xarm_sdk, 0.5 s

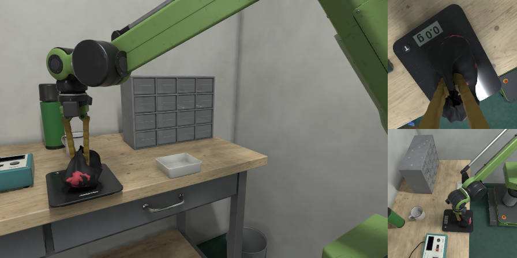R 555 -617 973, -1 -1 -100, -95 31 0, 1. Camera 617 51 1211, -51 -83 -23, -85 53 1
arm.set_servo_cartesian([555.3, -617.4, 972.9, 179.7, -0.4, -108.0])
arm.set_gripper_position(12)

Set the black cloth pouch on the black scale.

arm.set_servo_cartesian([554.7, -616.9, 951.9, 179.6, -0.4, -108.0])
arm.set_gripper_position(0)
